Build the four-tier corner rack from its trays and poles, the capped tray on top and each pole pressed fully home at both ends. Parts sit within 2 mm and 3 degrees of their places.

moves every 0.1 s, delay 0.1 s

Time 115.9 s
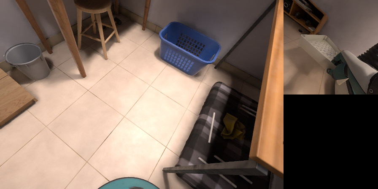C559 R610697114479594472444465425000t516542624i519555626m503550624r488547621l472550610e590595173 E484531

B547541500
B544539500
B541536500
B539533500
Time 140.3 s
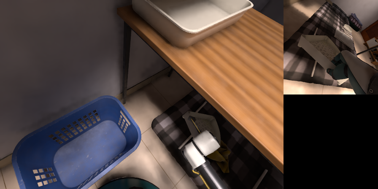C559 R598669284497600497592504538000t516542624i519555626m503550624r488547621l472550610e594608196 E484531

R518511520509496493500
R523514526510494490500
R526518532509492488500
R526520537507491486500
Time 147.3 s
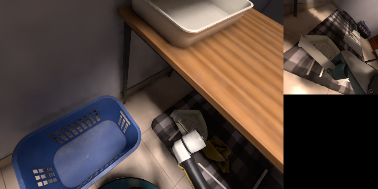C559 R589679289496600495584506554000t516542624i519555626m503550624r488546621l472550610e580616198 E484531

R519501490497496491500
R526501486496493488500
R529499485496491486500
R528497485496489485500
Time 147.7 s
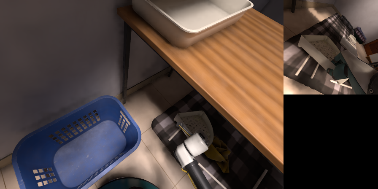C559 R599680284512599490579497561000t516542624i519555626m503550624r488546621l472550610e584613195 E484531

R524494487497487486500
R519491489497486488500
R511487492497484489500
R501485496498482492500
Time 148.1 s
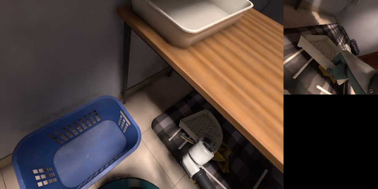C559 R607677280531595489564488576000t516542624i519555626m503550624r488547621l472550610e590608190 E484531

R492482499499481495500
R483479502500481498500
R475477504501481500500
R467476504502481503500
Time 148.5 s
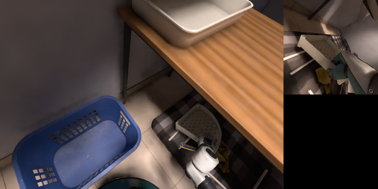C559 R602670281537593497540487591000t516542624i519555626m503550624r488547621l472550610e594603185 E484531

R462474505502481506500
R458472505502482508500
R456471505502483509500
R456471503502484509500
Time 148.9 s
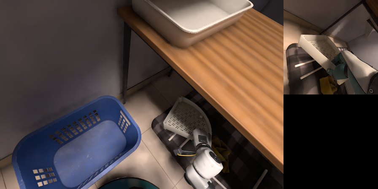C559 R585659283527596508517488598000t516542624i519555626m503550624r488547621l472550610e595600181 E484531

R456472502502483510500
R456474501501483511500
R458477499500483510500
R460480498500483510500
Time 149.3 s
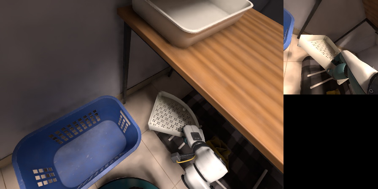C559 R566649284511599513495488599000t516542624i519555626m503550624r488547621l472550610e592601179 E484531

R461485497499483509500
R463490496499482509500
R465496495498482508500
R468500494497481507500
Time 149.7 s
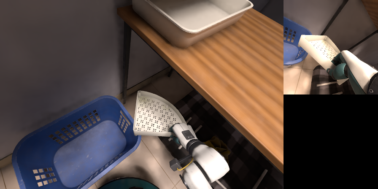C559 R551645283496599512471487595000t516542624i519555626m503550624r488547621l472550610e588605180 E484531

R469505494497481506500
R471509493497481506500
R472513492496482506500
R474515492496482506500
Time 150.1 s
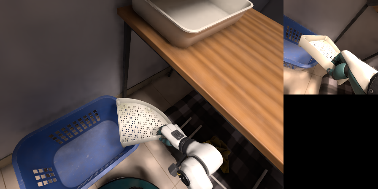C559 R538649280486599505448489585000t516542624i519555626m503550624r488546621l472550610e584609183 E484531

R476517492497481506500
R477518492497481506500
R478519491497482507500
R478519491498482508500
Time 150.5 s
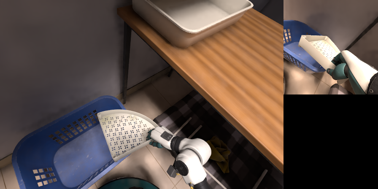C559 R529657277478598496429487569000t516542624i519555626m503550624r488546621l472550610e580613187 E484531

R479518491498482509500
R480517491498482509500
R482516492499483509500
R483515493500485510500
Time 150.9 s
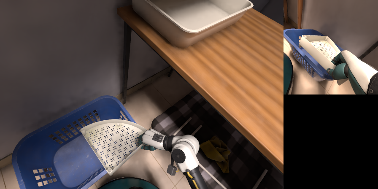C559 R520664273469594487415479549000t516542624i519555626m503550624r488546621l472550610e577616193 E484531

R486511494500488510500
R490507495500491508500
R494503497500494505500
hold
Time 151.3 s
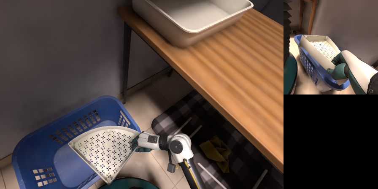C559 R515668271461591483412470537000t516542624i519555626m503550624r488546621l472550610e575618198 E484531

hold
R500498500500500501500
hold
hold
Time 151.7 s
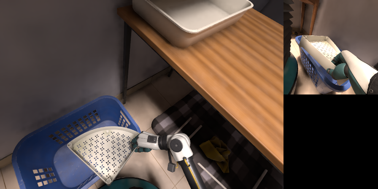C559 R515668272461590482412469536000t516542624i519555626m503550624r488546621l472550610e575618198 E484531

hold
R500498499500500501500 B499499498
B494497492
B487494482
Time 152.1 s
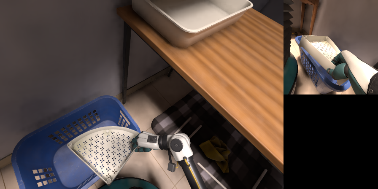C559 R515668271460590482412469536000t516542624i519555626m503550624r488546621l472550610e576618198 E484531

B480491472
B473488463
B467485454
B461483446
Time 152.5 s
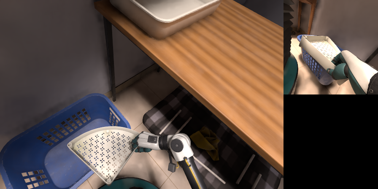C559 R515668271460590482412469536000t516542624i519555626m503550624r488546621l472550610e576618198 E484531

B456481439
B451479433
B448478428
B444477423
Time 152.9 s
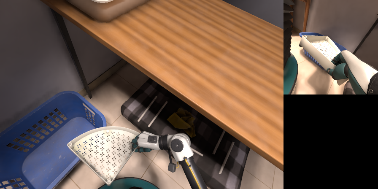C559 R515668271460590482412468536000t516542624i519555626m503550624r488546621l472550610e576618198 E484531

B441476419
B440475417
B440475417
R499499500t505531484 B438475415
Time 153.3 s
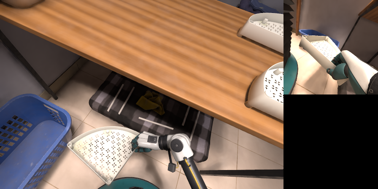C559 R515668271460590482412469536000t516542624i519555626m503550624r488546621l472550610e576618198 E484531

Rt504531484 B439476417
B441476419
B444477423
Rt503531484 B447478427
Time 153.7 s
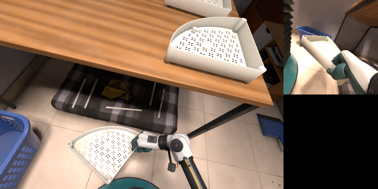C559 R515669271460590482412468536000t516542624i519555626m503550624r488546621l472550610e575618198 E483531

B451480432
B457482440
B462483446
B468486455
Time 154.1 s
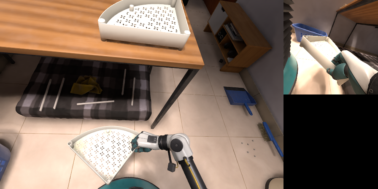C559 R515669272460590482412468536000t516542624i519555626m503550624r488546621l472550610e575618199 E483531

B474488463
B480491473
B487494482
B494497491
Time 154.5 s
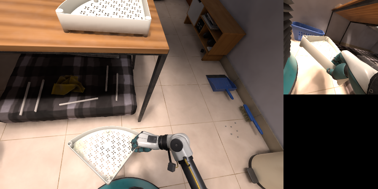C559 R515669272460590482412468536000t516542624i519555626m503550624r488546621l472550610e575618199 E483531

B500494493
B503485487
B505472474
B506460463
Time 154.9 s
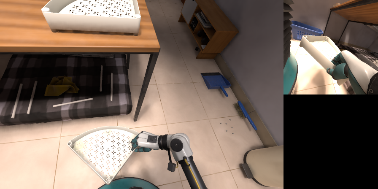C559 R516669272461590482412469536000t516542624i519555626m503550624r488546621l472550610e577618199 E484531

B506450453
B507442446
B507437442
B508434439
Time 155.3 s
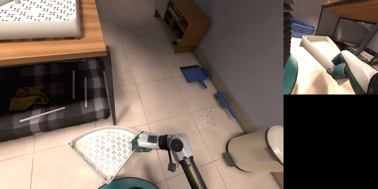C559 R515669271460590482412469536000t516542624i519555626m503550624r488546621l472550610e576618198 E484531

B507434439
B507438442
B506444447
B506452455
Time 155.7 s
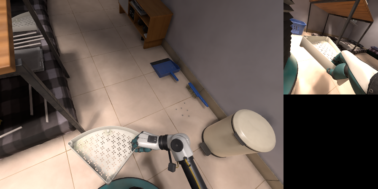C559 R515668271460590482412468536000t516542624i519555626m503550624r488546621l472550610e575618198 E483531

B505462464
B504474476
B502487488
B502496498
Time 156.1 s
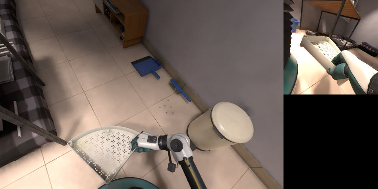C559 R514668271460590482412468536000t516542624i519555626m503550624r488546621l472550610e574618197 E483531

B505499503
B510496507
B516493509
B521490512
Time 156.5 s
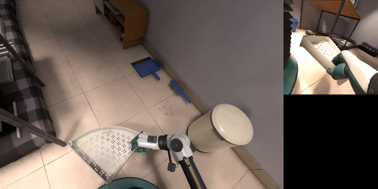C559 R515669272460590482412469536000t516542624i519555626m503550624r488546621l472550610e576618199 E484531

B526488514
B530486517
B534485519
B538483521
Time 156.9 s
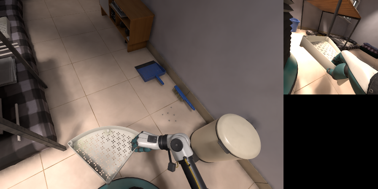C559 R515669272460590482412469536000t516542624i519555626m503550624r488546621l472550610e576618199 E484531

B542481523
B546479526
B548478527
B550478528
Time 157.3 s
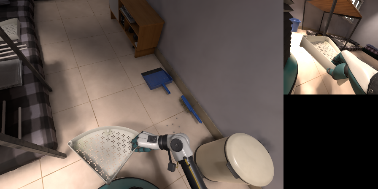C559 R515669271460590482412469536000t516542624i519555626m503550624r488546621l472550610e576618198 E484531

B553477530
B555476531
B556475531
B556475531
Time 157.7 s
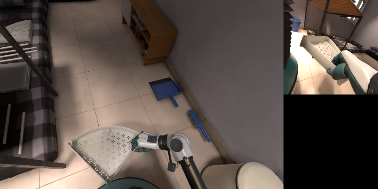C559 R515669271460590482412469536000t516542624i519555626m503550624r488546621l472550610e575618198 E484531

B557475532
B557475532
B557475532
B555475531
